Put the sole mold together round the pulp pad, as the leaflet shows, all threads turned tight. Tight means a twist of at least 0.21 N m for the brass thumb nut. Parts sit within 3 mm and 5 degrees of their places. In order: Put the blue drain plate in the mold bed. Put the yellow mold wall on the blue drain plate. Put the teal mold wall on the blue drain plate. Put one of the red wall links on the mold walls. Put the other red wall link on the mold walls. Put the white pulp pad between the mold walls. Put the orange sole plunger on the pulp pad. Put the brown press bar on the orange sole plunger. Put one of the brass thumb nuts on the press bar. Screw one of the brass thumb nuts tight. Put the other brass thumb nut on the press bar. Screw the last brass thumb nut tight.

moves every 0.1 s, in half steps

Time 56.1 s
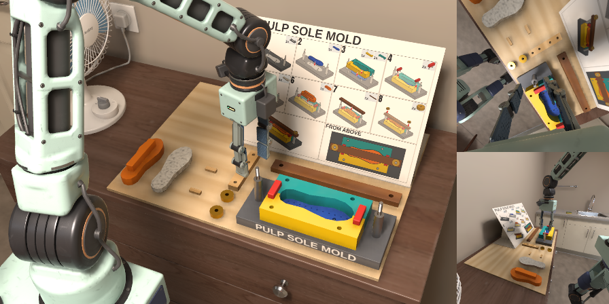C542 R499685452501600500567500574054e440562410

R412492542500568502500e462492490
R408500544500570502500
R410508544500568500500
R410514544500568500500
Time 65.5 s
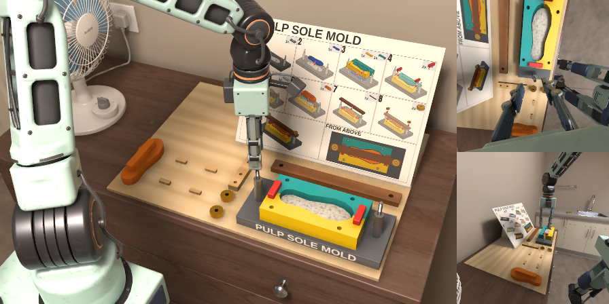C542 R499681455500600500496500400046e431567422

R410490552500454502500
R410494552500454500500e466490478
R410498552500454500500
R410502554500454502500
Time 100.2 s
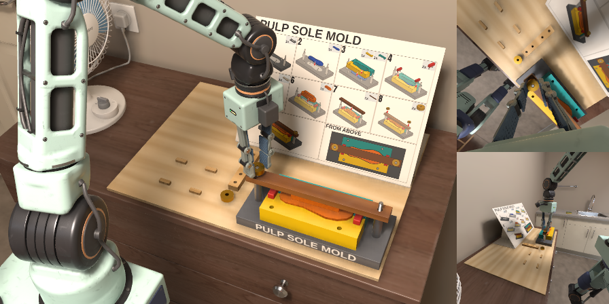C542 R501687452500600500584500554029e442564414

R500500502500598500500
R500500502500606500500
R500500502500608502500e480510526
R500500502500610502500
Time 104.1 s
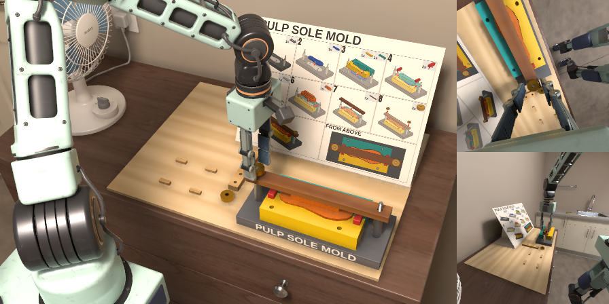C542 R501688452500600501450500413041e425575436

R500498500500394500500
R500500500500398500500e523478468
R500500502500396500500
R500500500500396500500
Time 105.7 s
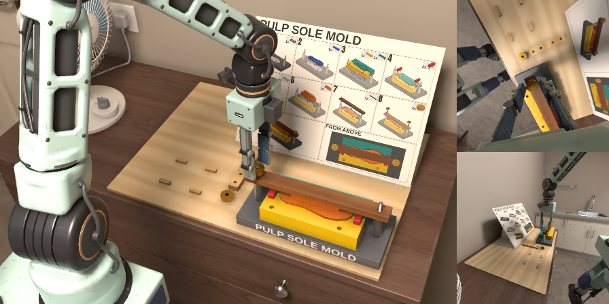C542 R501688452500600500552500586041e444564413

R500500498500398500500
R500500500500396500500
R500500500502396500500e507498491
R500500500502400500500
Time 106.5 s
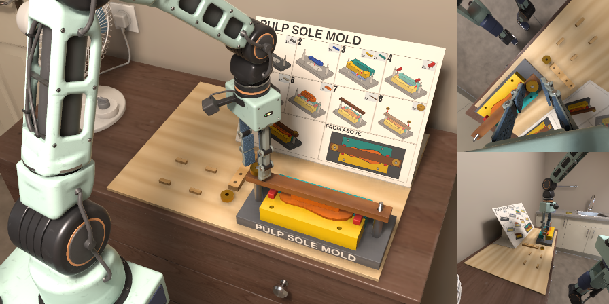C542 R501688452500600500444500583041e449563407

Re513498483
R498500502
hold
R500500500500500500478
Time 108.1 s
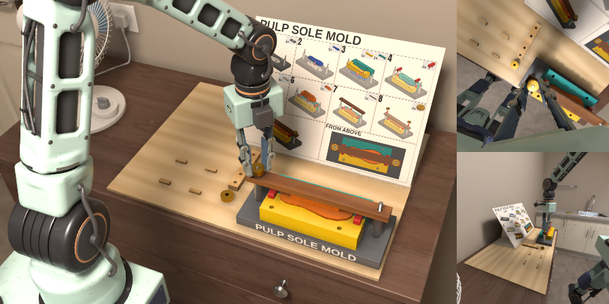C542 R501688452500600500596500526027e446563410

R498500500500604500500
R498500500500604502500
R498500500500606502500
R498500500498604502500
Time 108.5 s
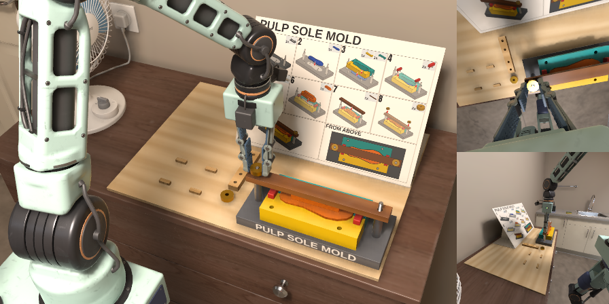C542 R501688452500600501587500451027e443563413

R498500500498606502500e484506523
R498500500500604500500
R498500500500602500500
R498500500500604502500
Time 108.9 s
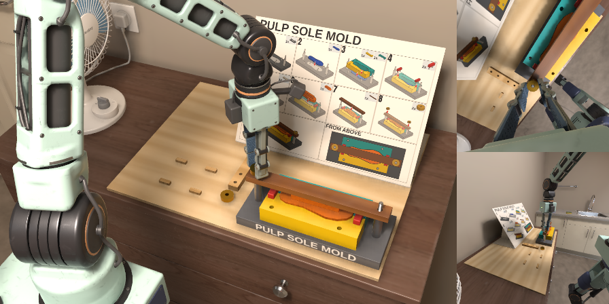C542 R501688452500600501527500404027e440565417

R498500500498606502500
R498500502498604500500
R498500502500604500500e476512528
R498500502500602500500
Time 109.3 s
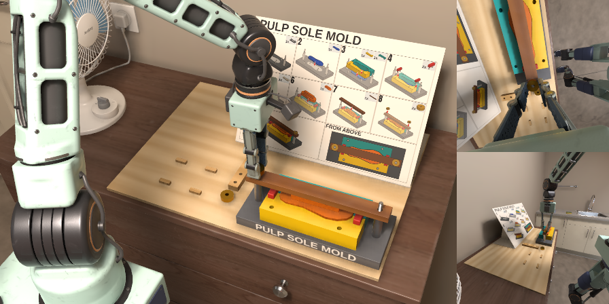C542 R501688452500600500460500408027e436566422

R498500502498604500500
R498500502500606500500
R498500502500604500500
R498500502500604502500e472526539
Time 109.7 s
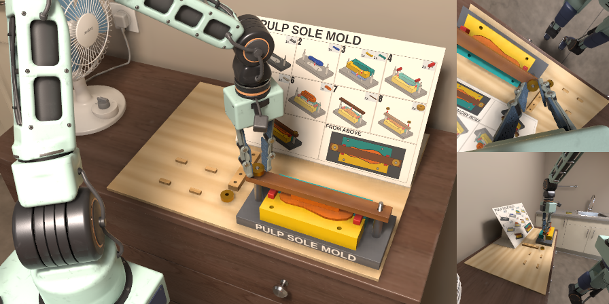C542 R501688452500600500404500472027e431570428

R500500502500602502500
R500500502498604500500
R500500502498588500500
R500500502500566500500
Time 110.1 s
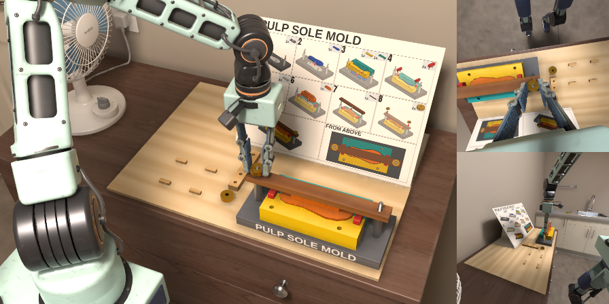C542 R501688452500600500408500540027e425576437

R500500502500540500500
hold
R500498502500502500500
hold
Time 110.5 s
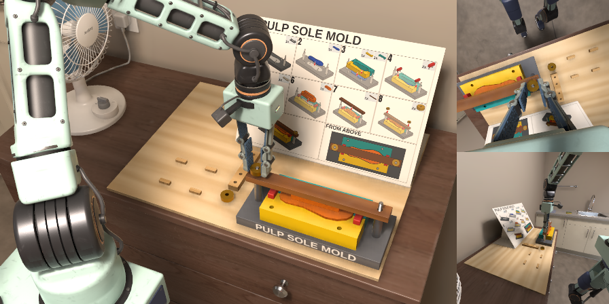C542 R501688452500600500414500551027e423578439

R500498502500498500514
R500498502500484500500
R500500500500462500500
R500502498500436500500
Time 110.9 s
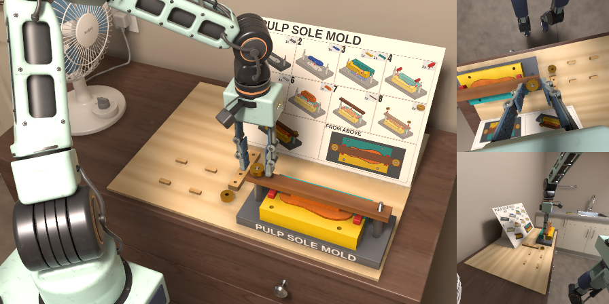C542 R501688452500600500408500539041e424576437

R500500498500412500500
R500500500500398500500
R500500500502394500500
R500500500502398500500
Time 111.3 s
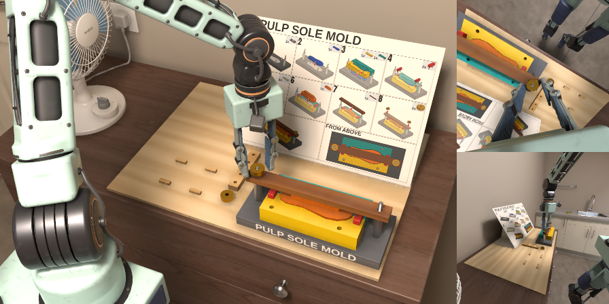C542 R501688452500600500408500461041e430570429

R500500500500396500500e524482472
R500500500500396500500
R500500500500396500500
R500498498500398500500
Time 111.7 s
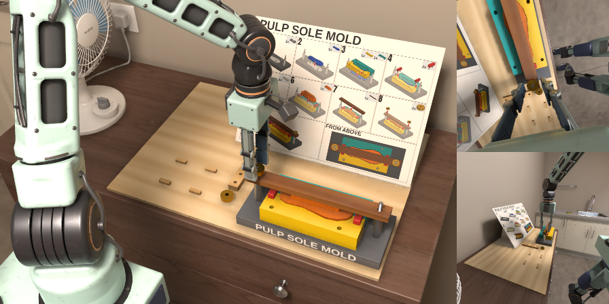C542 R501688452500600500463500407041e435567423

R500498500502396500500
R500500500502396500500
R500500500500396500500
R500500500500398500500
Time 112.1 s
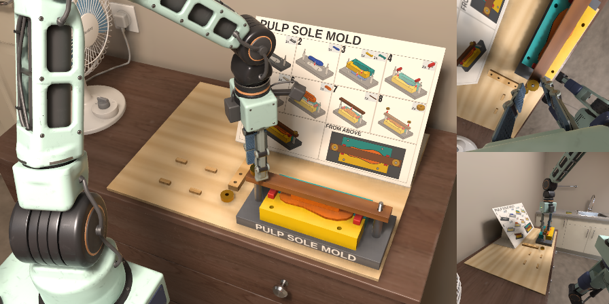C542 R501688452500600500538500408041e440564417

R500500500500398500500e512498488
R500500500500396500500
R500500500500396500500
R500500500502398500500
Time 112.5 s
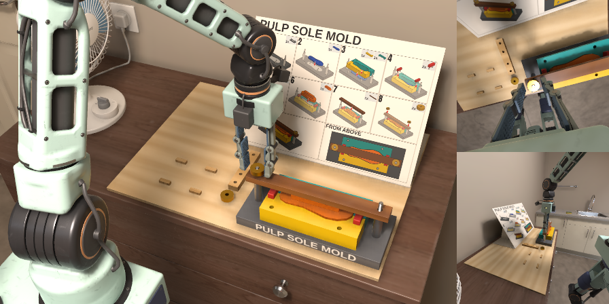C542 R501688452500600500592500461041e443564414

R500500500500396500500
R500500500500396500500
R500500500500396500500
R500500500500396500500
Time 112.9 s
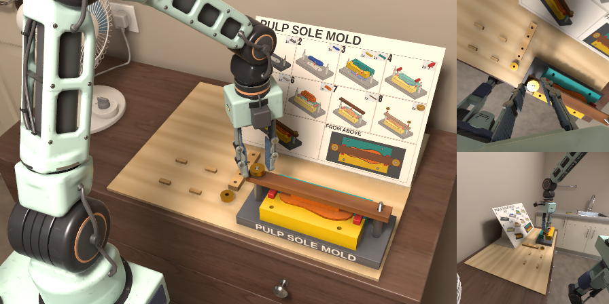C542 R501688452500600500593500537041e446563411

R500500500500394500500
R500500500502396500500
R500500500502398500500
R500500500500398500500
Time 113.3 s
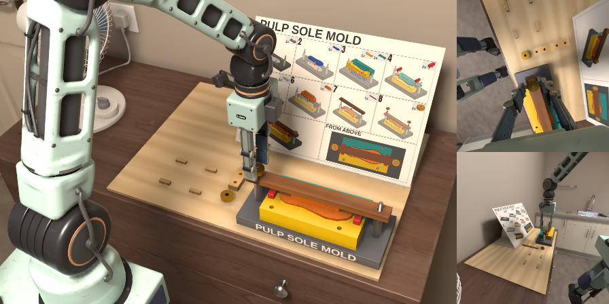C542 R501688452500600501540499592041e448563408

R500500500500396500500e506500497
R500500500500396500500
R500500500500396500500
R502500500500412500500
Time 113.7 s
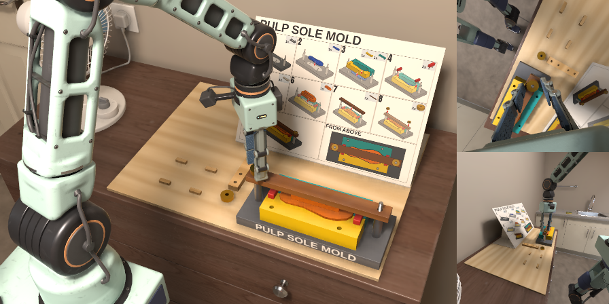C542 R501688452500600500465500594041e450563406

R500500500500432500500
R500500500500462500500
R500500500500484500500
hold
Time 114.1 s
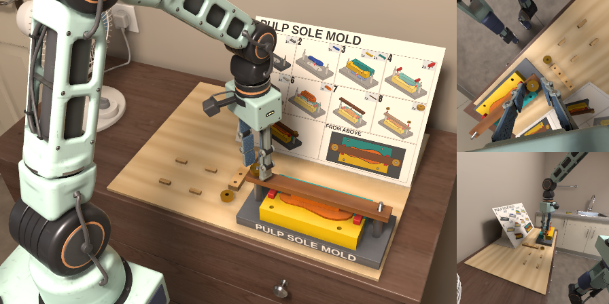C542 R501688452500600500442500582041e451563405

hold
R500500500500524500478
R500500500500548500500
R500500500500574500500
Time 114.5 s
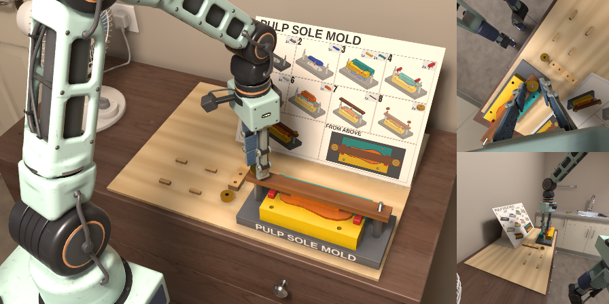C542 R501688452500600500464500593029e451563406

R500500498500594500500
R498500500500602500500
R498500500500604500500
R498500500500604500500
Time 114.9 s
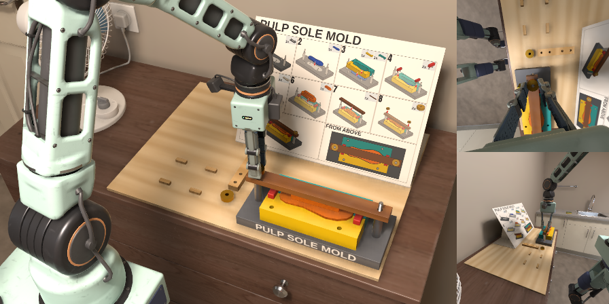C542 R501688452500600500538500593027e449563407

R498500500500604500500
R498500500500604500500
R498500500500604500500e487502517
R498500500500604502500
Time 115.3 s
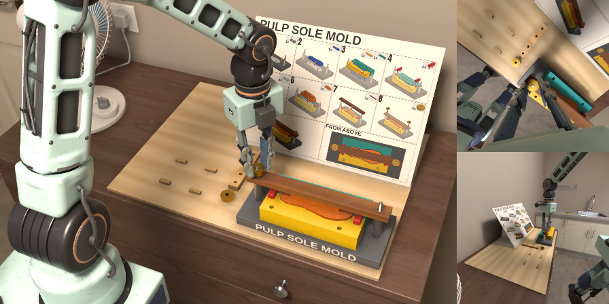C542 R501688452500600501588499548027e446563410

R498500500498604502500
R498500500498604500500
R498500500500606500500
R498500500500604500500
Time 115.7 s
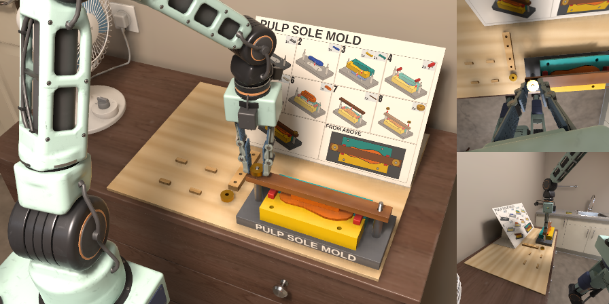C542 R501688452500600500593500462027e444563413

R498500500500602502500
R498500500500606502500e483508521
R498500500498604500500
R498500500498604500500
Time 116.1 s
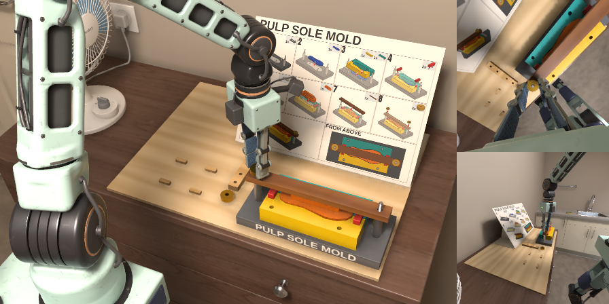C542 R501688452500600500539500408027e440564417

R500500500500604502500
R500500500500604500500
R498500500500604500500
R498500500500602500500
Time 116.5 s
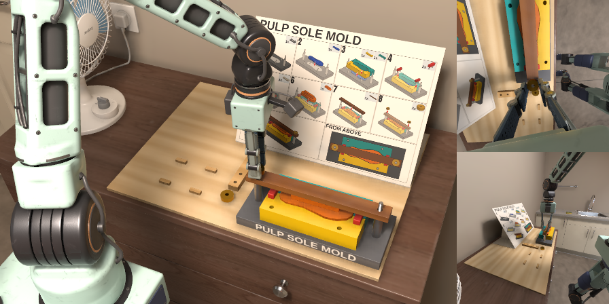C542 R501688452500600500472501404027e437566421

R500500500500604502500e475516533
R500500500498606502500
R500500500498604500500
R500500500498602500500
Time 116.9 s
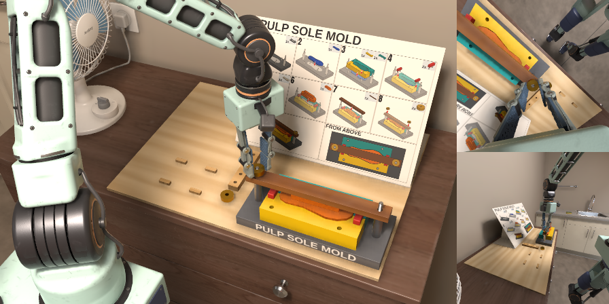C542 R501688452500600501408500460027e432569427

R500500500498604500500
R500500500498604500500
R500500500498600500500
R500500500498582500500
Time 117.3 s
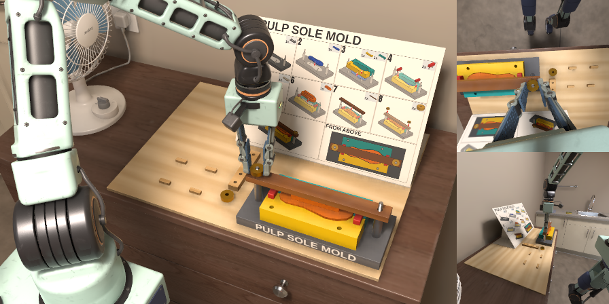C542 R501688452500600500406500533027e426575435

R500500500500560500500
R500500500500532500500
hold
hold
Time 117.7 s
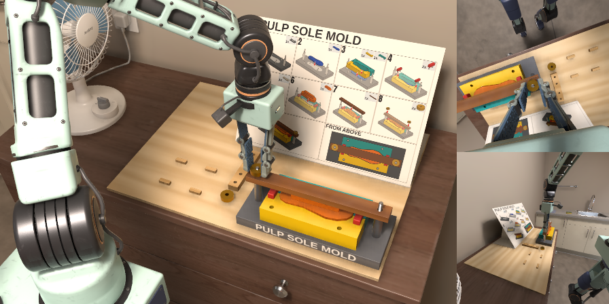C542 R501688452500600501414499552027e424577438

R500500500500478500514
R498500500500452500500
R498500500500426500500
R500500498500408500500
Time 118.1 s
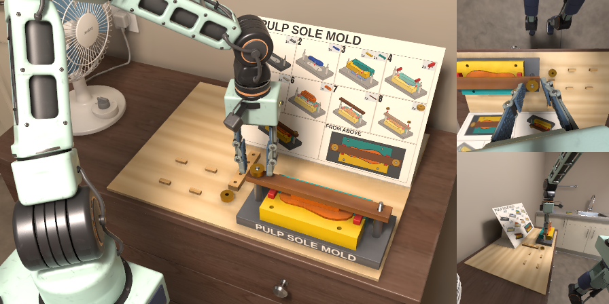C542 R501688452500600500401500512041e427574434

R502500498500400500500e523476468
R502500500500396500500
R500500500502396500500
R500500500502398500500
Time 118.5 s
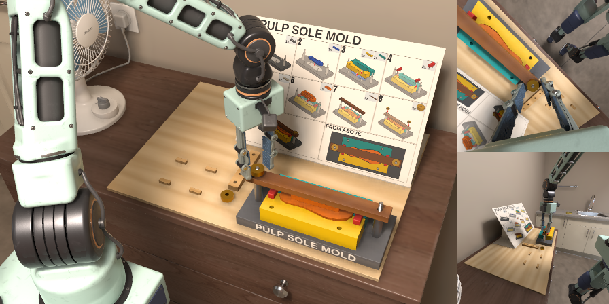C542 R501688452500600500420500440041e432569427

R498500500500396500500
R500500502500396500500
R500500500502398500500
R500498498502396500500e516490477
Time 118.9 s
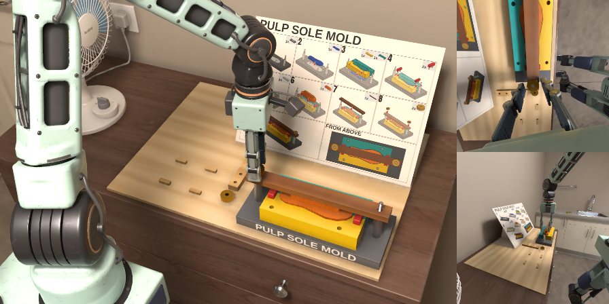C542 R501688452500600500486500401041e438566420

R500498498500396500500
R500500500500396500500
R500500500502396500500
R500500500502396500500
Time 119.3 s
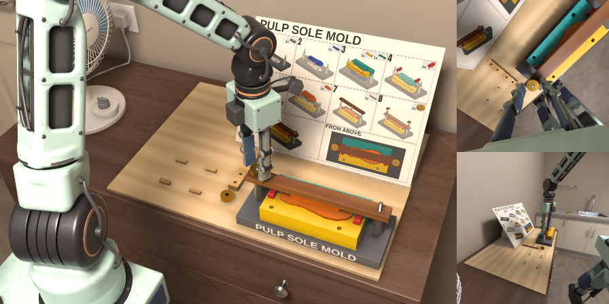C542 R501688452500600501552501415041e441564416

R500500500500398500500
R500500500500396500500
R500500500500396500500
R500500500500396500500
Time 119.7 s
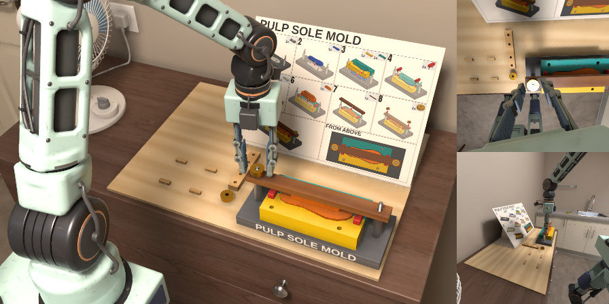C542 R501688452500600500599500486041e444563412

R500500500500396500500
R500500500502396500500
R500500500502396500500
R500500500500398500500e505500493
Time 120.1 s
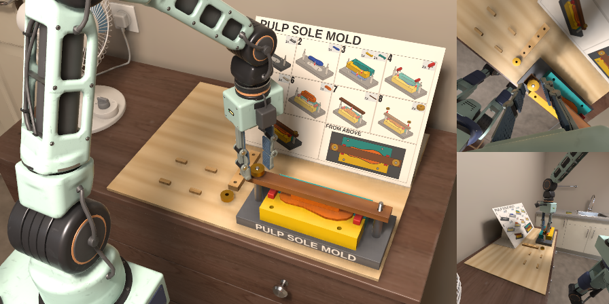C542 R501688452500600500581500559041e447563409

R500500500500396500500
R500500500500394500500
R500500500502396500500
R500500500502398500500
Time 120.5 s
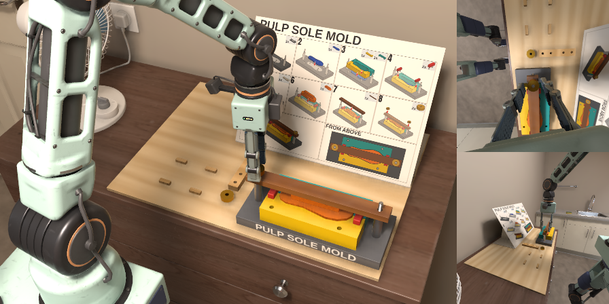C542 R501688452500600500516500599041e449563407

R500500500500398500500
R500500500500398500500
R500500500500418500500
R500500500500440500500
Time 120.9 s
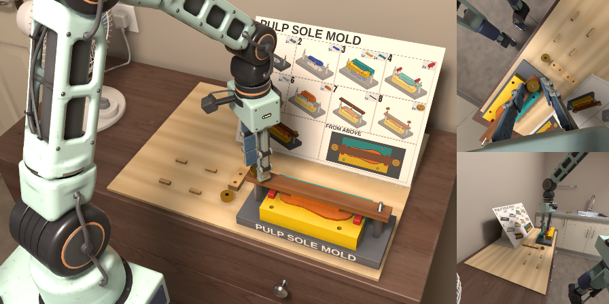C542 R501688452500600500451500587041e451563405

R500500500500468500500
hold
hold
R500500500502522500478
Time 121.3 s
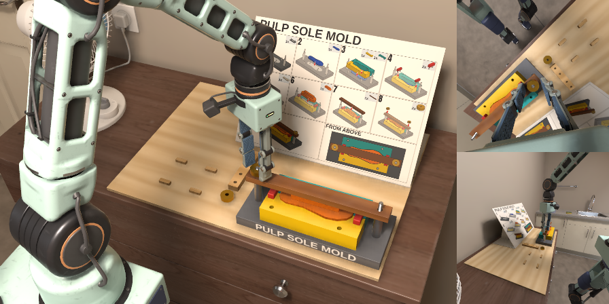C542 R501688452500600500445500583041e452563405

R500500500500548500500
R498500500500574500500
R498500502500594500500
R500500500500602500500e489500516
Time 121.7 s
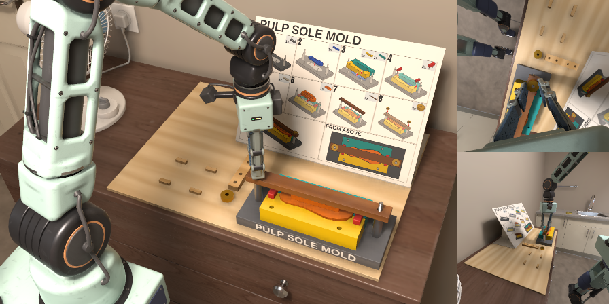C542 R501688452500600500500500600027e450563406

R500500500500602502500
R500500500498606500500
R500500500498606500500
R500500500498604500500
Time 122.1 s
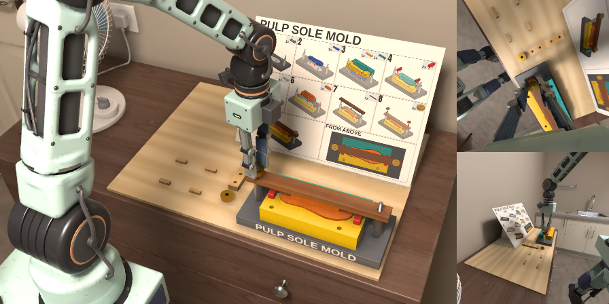C542 R501688452500600500571500571027e448563409

R500500500500604500500
R500500500500604500500
R500500498500606502500
R500500498500604502500
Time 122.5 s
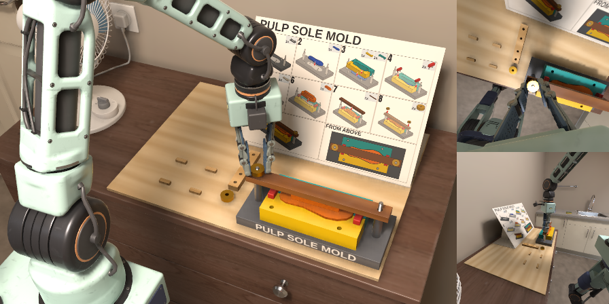C542 R501688452500600501600500500027e446563411

R498500498498604502500e483506519
R498500498498604502500
R498500498498604500500
R498500498498604500500
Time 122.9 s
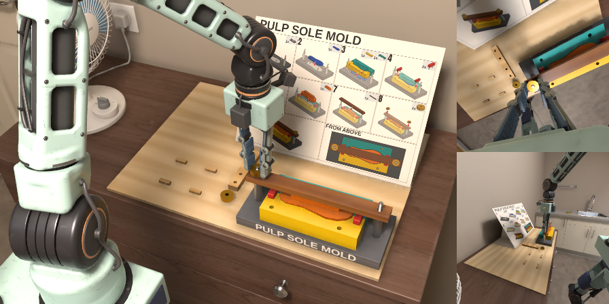C542 R501688452500600501572500430027e442564414

R498500498498604502500
R496500501498606502500
R496500501498604502500
R496500501500604500500e478508526
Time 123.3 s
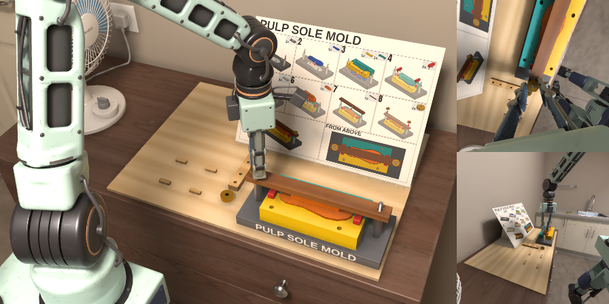C542 R502688452500600500502500400027e439565418

R496500501500604500500
R496500501498604500500
R496500503498604502500
R496500503500604502500
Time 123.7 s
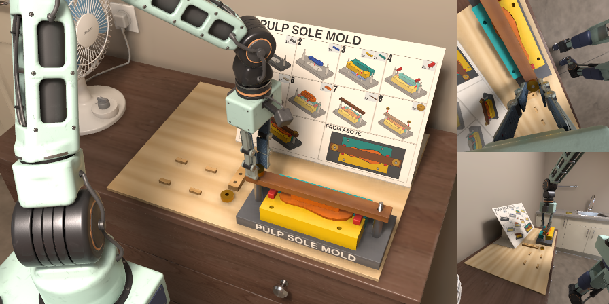C542 R501688452500600500430500428027e435567424

R496500503500604500500
R496500503498602500500e470524538
R498500502498604500500
R499500504500604500500
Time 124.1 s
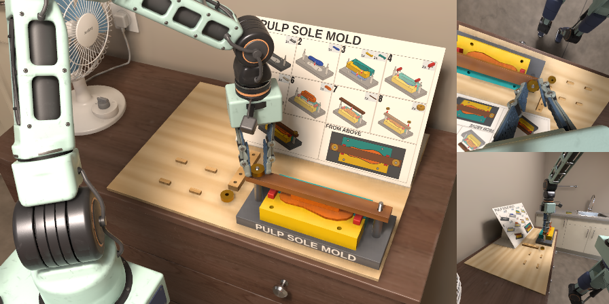C542 R501688452500600500401500488027e429572431

R499500504500600500500
R499500504500582500500
R501500504500558500500
R501500504500532500500
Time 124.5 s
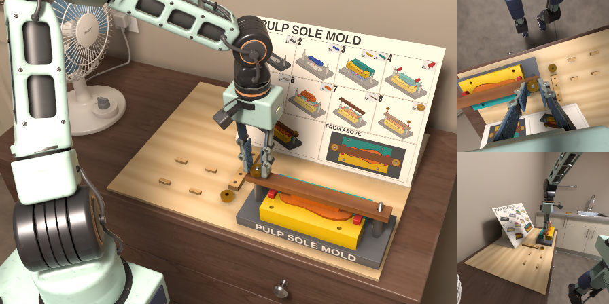C542 R501688452500600500413500550027e424577437

hold
hold
R500500500500500500500
hold
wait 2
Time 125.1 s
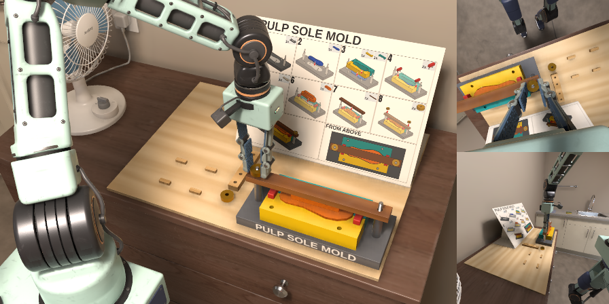C542 R501688452500600500414500552027e424577438

R500500502500476500514
R501500504500452500500
R500500502502426500500
R500500500502406500500
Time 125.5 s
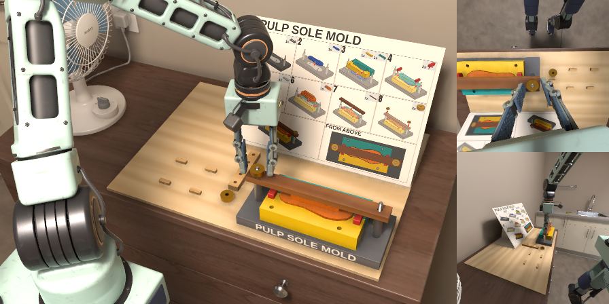C542 R501689452500600500401500512041e427574434

R500500498500396500500
R500500500500396500500
R500500502500396500500
R500500500500396500500
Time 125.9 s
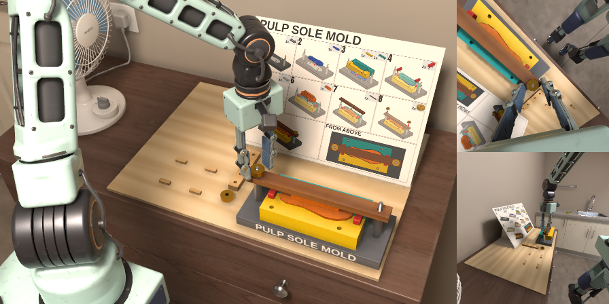C542 R501689452500600500421500439041e433569426

R500500500502398500500
R500500500502396500500
R500500498500396500500e517490479
R500500498500396500500
